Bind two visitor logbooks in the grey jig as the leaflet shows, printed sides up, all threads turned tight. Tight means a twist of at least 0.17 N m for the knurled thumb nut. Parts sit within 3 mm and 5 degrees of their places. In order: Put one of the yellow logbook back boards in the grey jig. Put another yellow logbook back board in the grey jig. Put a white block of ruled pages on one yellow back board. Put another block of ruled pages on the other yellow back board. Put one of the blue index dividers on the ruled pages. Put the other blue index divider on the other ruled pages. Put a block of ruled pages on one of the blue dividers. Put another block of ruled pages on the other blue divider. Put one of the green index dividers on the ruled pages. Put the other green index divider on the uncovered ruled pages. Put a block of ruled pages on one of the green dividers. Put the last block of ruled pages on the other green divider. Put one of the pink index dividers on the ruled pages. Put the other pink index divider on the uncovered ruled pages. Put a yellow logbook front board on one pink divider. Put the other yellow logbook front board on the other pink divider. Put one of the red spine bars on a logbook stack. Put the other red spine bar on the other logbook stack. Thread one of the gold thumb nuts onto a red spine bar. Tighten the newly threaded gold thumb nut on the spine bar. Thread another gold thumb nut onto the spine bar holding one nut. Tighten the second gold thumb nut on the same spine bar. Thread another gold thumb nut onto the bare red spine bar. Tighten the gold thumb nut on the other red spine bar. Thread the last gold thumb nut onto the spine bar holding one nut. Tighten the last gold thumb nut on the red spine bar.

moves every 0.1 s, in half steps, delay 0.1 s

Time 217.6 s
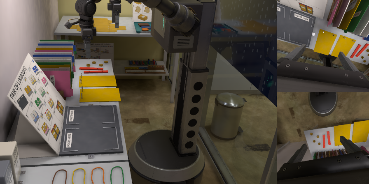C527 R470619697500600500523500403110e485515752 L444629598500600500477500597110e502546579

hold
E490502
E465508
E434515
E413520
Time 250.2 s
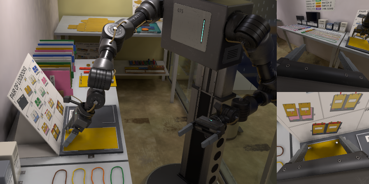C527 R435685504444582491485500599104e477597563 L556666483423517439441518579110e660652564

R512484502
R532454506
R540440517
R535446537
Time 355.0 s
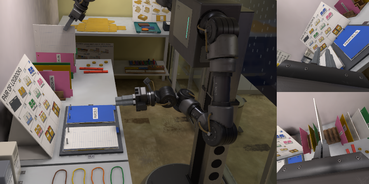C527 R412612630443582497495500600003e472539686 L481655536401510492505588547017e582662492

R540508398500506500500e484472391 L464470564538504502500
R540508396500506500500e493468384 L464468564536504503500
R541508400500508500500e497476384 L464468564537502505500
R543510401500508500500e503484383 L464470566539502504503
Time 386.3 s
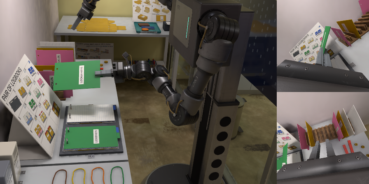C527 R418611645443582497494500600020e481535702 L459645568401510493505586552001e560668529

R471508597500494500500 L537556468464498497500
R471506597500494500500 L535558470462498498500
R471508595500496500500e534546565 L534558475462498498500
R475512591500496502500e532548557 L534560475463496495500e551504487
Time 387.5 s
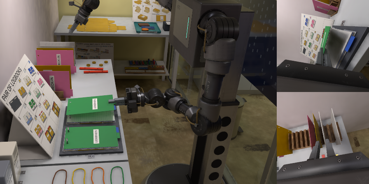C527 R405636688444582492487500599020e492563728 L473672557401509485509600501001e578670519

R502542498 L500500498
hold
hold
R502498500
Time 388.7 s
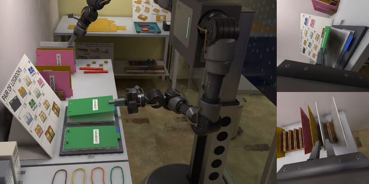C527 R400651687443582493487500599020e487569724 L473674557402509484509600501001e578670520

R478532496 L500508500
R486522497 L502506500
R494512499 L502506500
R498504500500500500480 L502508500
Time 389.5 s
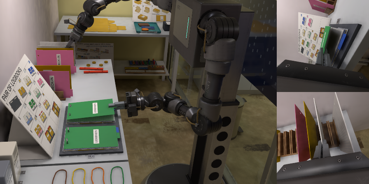C527 R397657687444582492487500599003e484572721 L473678557402509484509600501001e579670520

L500508502
L498510500
L500508498502500496500
L502506498
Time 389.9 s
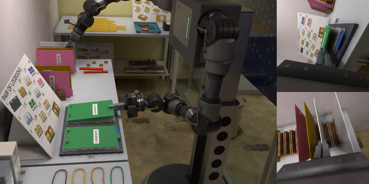C527 R397657687444582492487500599003e484572721 L473680557402511484510599501001e579670520

hold
L500500500
L500500500
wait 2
R500480500 L500500500500500500513
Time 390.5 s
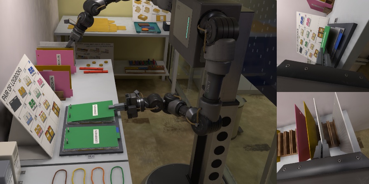C527 R397657687444582492487500599003e484572721 L473680557402511484510599501001e579670520

R500458500 L506500499
R500430498 L530500503
R500408498e513452507 L557496509
R502392500e513446505 L565480510
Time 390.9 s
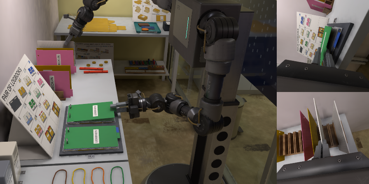C527 R396644687444582492487500599003e486566722 L479680558402511485511599501014e584670520

R502390500e515450505 L555460507
R500394500e512452501 L529436511502500500500e536498517
R498398498e510452495 L503420514506500501500e519500530
R501408490e505456491 L489432515518500502500
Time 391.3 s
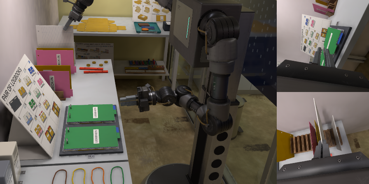C527 R397621687443582492487500599003e489555723 L486668560402511485511599503014e591669523

R506422475e501458486 L481452516530502503500
R515452446500502500500 L476466518537502505500
R524478419500504500500 L472470521539502504503
R529498407500506500500 L470472523539502504500
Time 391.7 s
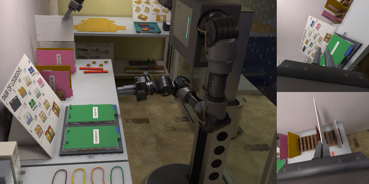C527 R400610677443582493488500599003e487548719 L482659565401512489508596528014e586670528

R531506401500506500500 L468470525537502505500
R533508400500504500500 L466470525537502505500
R532506398500504500500e466476439 L468470525539502504500
R532506398500504500500 L470470525539502504500
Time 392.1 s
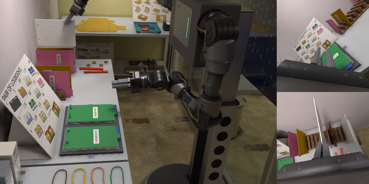C527 R407612656443582496492500600003e480544708 L474653570401511493506585553017e580670533

R533504400500506500500 L470470525537502505500
R533506400500506500500 L468470525536502503500
R533506400500504500500 L468470525536502503503
R533506400500504500500e473476404 L468468525539502504500e463494516
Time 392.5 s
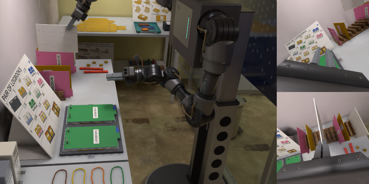C527 R414613634443582498496500600003e473541691 L468647575401510497505567574017e573670538

R533506400500504500500e482464393 L468468523539502504500
R532506398500506500500e487464389 L470468523539502504500
R535506400500506500500e493472388 L470470523537502505500
R535506400500504500500e503472385 L470468525537502505500
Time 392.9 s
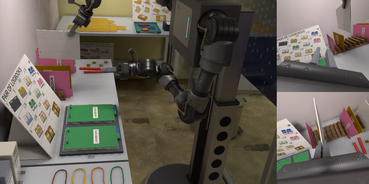C527 R422615610443582501501500600003e470534667 L460639581400506501503541591020e566668542

R533506400500504500500e507478385 L468468527539504504500
R531504401500506500500e507492389 L468468525538504502500e450488505
R531504407e514494396 L470470523534502503500e435484490
R521504442500502502500e514494434 L481482514522500502500e442486481
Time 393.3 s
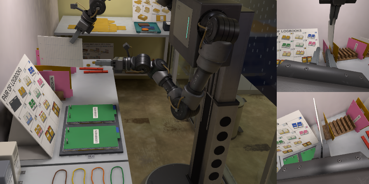C527 R428616592443582503504500600003e472531644 L454633586400503504504518598020e556666543

R506500479e508496475 Le457490474
R500498502498500500500 L498498504502500500503e463492473
R501498506 L489488513512502501500e467490491
L474478519526502503500e462484504
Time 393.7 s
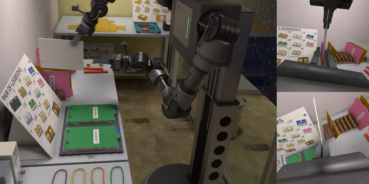C527 R428616590443582502504500600003e473530641 L452632587400502505505510599023e547664539

L457482514522502502500e454480502
L446492507e453480496
L442498504e459480496
L446500503500500500500e466482497
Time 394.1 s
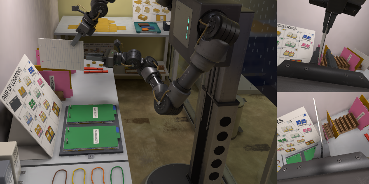C527 R428616590443582502504500600003e473530641 L442629589400501505505500600023e538659540

L460500502e474486498
L472500501e482490498
L486500501
L496498500
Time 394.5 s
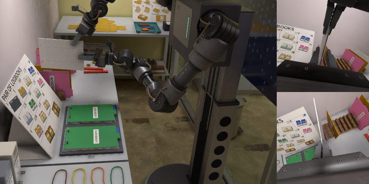C527 R428616590443582502504500600003e473530641 L435629590400501505505500600023e534657539

hold
hold
L500500500500500500477
hold
hold
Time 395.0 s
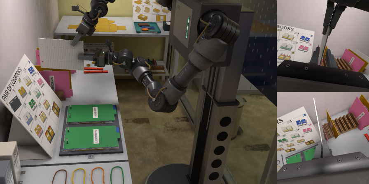C527 R428616590443582502504500600003e473530641 L435629590400501505505500600012e534657539

hold
hold
L502500502
hold
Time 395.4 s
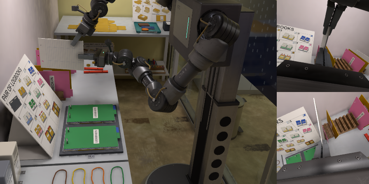C527 R428616590443582503505500600003e473530641 L435629590400501505505500600002e534657539

hold
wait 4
R500498498500500500518
hold
hold
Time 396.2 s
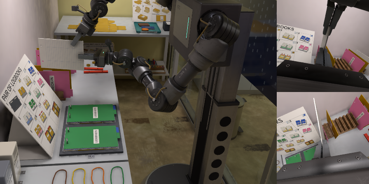C527 R428616590443582503505500600011e473530640 L435629590400501505505500600002e534657540

R500500500
hold
hold
R506492501
R518474500
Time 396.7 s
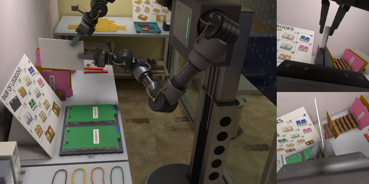C527 R429615590443582503505500600021e473530641 L435629590400501505505500600002e534657539

R528460497e528456495 L507500491492500501500
R532456497e535446493 L520506474478498500500
R528464497e528462495 L530512459468498497500
R516480498 L533514451466498497500
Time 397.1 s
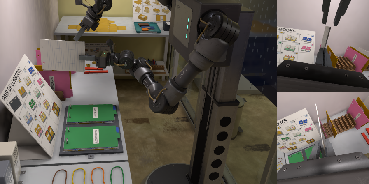C527 R434607589443582503505500600021e479521640 L439631585400502504505514599002e535658535

R498498518 L532516453466498497500
R480506560500498500500 L530516455464498497500
R471508597500496500500 L530514457464496497500
R472506611500496500500 L532514459464496497500e519506466
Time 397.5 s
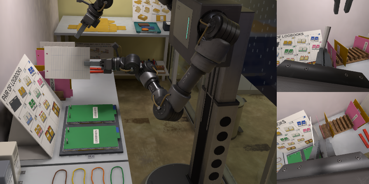C527 R431608603443582502503500600021e477521652 L446634574400506501504542591002e540661527

R472506611500496500500 L532514459464498497500e525508469
R474506603500494500500 L532514453464498497500e540516478
R474506601500494500500 L531514449464498497500e545518484
R472506603500496500500 L532514453464496497500e544514482
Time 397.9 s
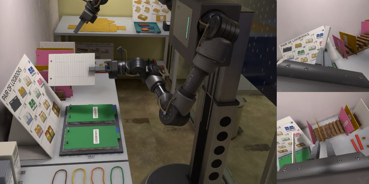C527 R426609623443582500499500600021e477524676 L452637565400509499504563578002e547664521

R472508607500496500500 L530516455466496497500e549514483
R472508607500496500500e521540613 L528518455466498497500e550514481
R472506607500496500500e525552612 L531524447464498497500e549510461
R472506603500496500500 L538532432466498499500e550500433
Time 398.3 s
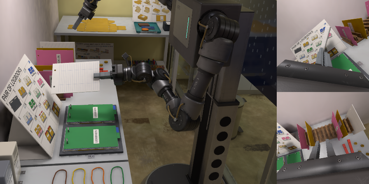C527 R419610646443582498496500600021e481532700 L459641555401510494505581559002e558666516

R472506603500496500500e533556597 L543544420468498497500e556492412
R472506603500496500500e537558589 L544550413466498497500e557486406
R472506605500496500500e541548576 L540550414466498497500e555480408
R472508607500494500500e542538564 L538552416468498497500e554474412
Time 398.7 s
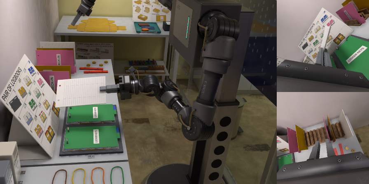C527 R412612671443582495492500600021e489543718 L469653535401511490507594534002e570663496

R474506605500494502500e540540556 L538552416468498497500e552468419
R472508605500496502500e535546551 L540554416466498497500e551464425
R473510599500496500500e528542540 L538554418466498497500e546462433
R477516591500496500500e523532528 L536552418468496497500e541464444
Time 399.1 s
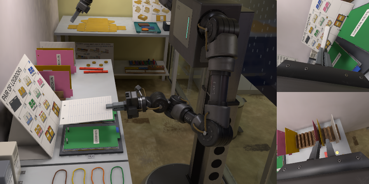C527 R407614690444582493489500599021e497552729 L476663520401510487508599513002e580656480

R479528578502496502500e516526521 L528548435474498498500
R482542566 L516542462486498499500
R487562551500498500500 L507532485
R491582531
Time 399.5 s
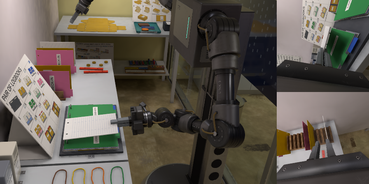C527 R403623704444582492486500599021e499558733 L480672510402509484509600501002e585652475

R494598519
R499606506 L500500500
R502588500
R502544498
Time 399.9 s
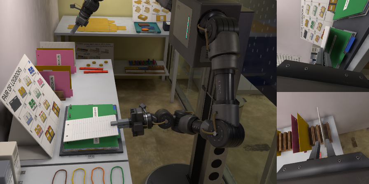C527 R403644707444582492486500599021e497567733 L480672510402509484509600501002e585653475

R502510498
hold
hold
hold
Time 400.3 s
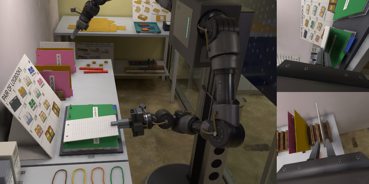C527 R403644707444582492486500599021e497567733 L480672510402509484509600501002e585652475

hold
hold
hold
R486520497 L500506500500502502500
R471540495 L500512500
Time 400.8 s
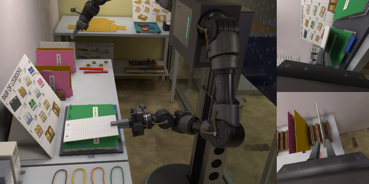C527 R402645707443582492486500599021e496568732 L480672511402509484509600501002e585652475

R465550493 L498514498500500502500
R467544495500502502500 L498512500
R478534496 L500508500
R486522499 L502504500
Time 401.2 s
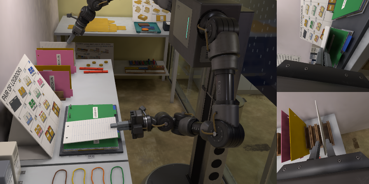C527 R395655706443582493487500599021e489572726 L480675510402508485508600501002e585653476

R494510499 L502504500
R498504500500500500480 L502508500
L502512500
L500514498
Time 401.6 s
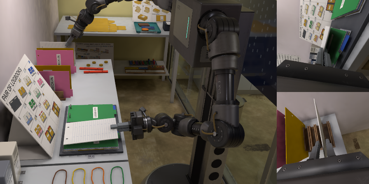C527 R394657705443582492487500599018e488573725 L480677510402508485508600501002e585653476

R500498500 L500510500
L500504502
L500504502
L500506500
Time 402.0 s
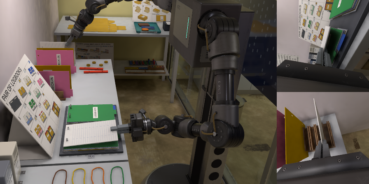C527 R394657706443582493487500599003e488573725 L480679510402508484508600501002e585654477

L500506498
L502504500500500498500
L502502500
L500500500
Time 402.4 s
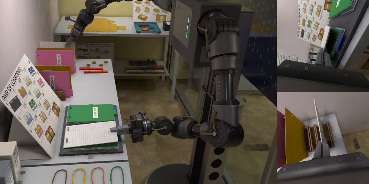C527 R394657706443582493487500599003e488573725 L480680510402509485509600501002e585654477

hold
hold
hold
R502480500 L500500500500500500512
R502456500 L506500499
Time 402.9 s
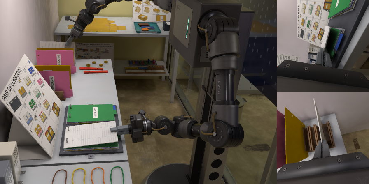C527 R394657706443582493487500599003e488573726 L480680510402509485509600501002e585654477

R500426500 L532500503
R500402500 L559496508
R502388500 L563480510
R502388500 L553460509500500502500
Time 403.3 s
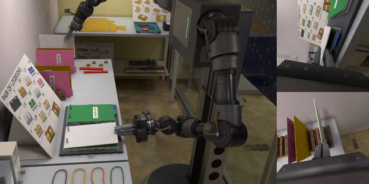C527 R394640706443582493487500599003e491565728 L488679512402510485510600501014e592653476

R500390498 L529438513502500502500e515490489
R498392496 L506422522506500501500
R502410482 L487432533518502502500
R509430463500502500500 L478452546530502503500
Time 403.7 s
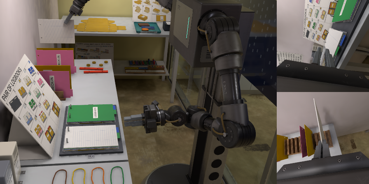C527 R394617705443582492487500599003e493556727 L493665515402510485509599505014e593652476

R520460436e497470488 L469464555537502505500
R526488411500504500500 L464470562537502505503
R528502397500504500500 L462472564539502504500
R530506395500504500500 L462470564539502504500e455530553
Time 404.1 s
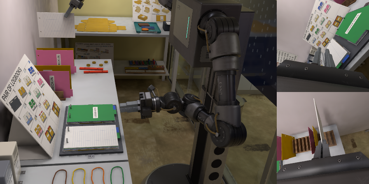C527 R399610690443582494490500599003e491551723 L486658528401510489507595530017e587659486

R530506393500504500500 L462470564539504504500
R532506394500504498500 L464470564539504504500
R532506394500504498500e463476445 L464472564538502502500
R530506395500504500500e462474437 L464470566536502503500
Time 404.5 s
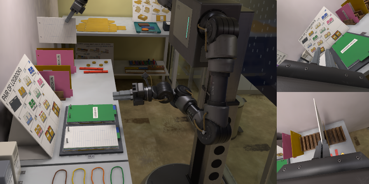C527 R405611667443582496493500600003e484547714 L478652541401510494505583556017e577665499

R530504395500506500500e461474429 L462468566537502505500
R530504395e461478423 L464470564537504505503
R532504394500504500500e462476415 L462470564539504504500
R532506394500504500500e465476407 L464470564538504502500
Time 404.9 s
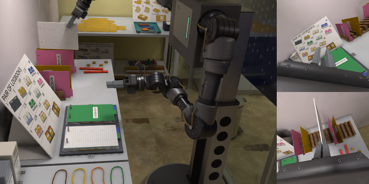C527 R412613645443582498496500600003e475542697 L470645555400508498504564577017e567667512

R532506394500504500500e474462398 L464470562536502503500
R532506394500504500500e477464390 L464468564538502502500
R532504394500506500500e483472387 L464468566539502504500
R532506394e493470380 L464470566539504504500
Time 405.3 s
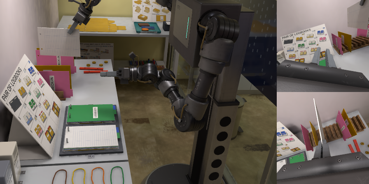C527 R418614623443582500500500600003e470535674 L462639569400506502504540591020e558667525

R530504395500504500500e500472379 L464470564536504503500
R530502395500504502500e501486385 L464468562536502503500
R532504394498504502500e511488382 L464468564539502504500
R529506405498504500500e522484389 L464472560535504505503e456480542
